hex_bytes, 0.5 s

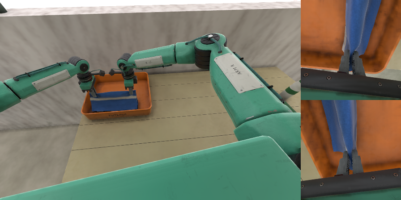R -121 545 489, 0 100 -6, -10 6 99, 8. L -348 547 467, 0 100 -6, 10 -6 -99, 8. Base. Head -12 52. Camera 662, 0 79 61, 100 0 0

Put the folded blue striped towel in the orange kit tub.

7FEA1C9A38B1804803F298085EA9A97308037FFF54800800800800800
